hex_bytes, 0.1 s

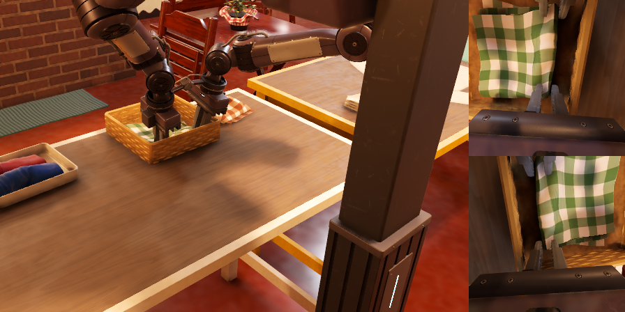R -68 633 1248, -24 97 6, -65 -21 73, 16. L -162 636 1163, -4 97 24, 65 21 -73, 15. Base. Camera 666, 2 50 87, 100 -4 0

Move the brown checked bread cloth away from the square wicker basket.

8007F77FB8287FD805DB780180C7FC7E280C7F9DBE800800800
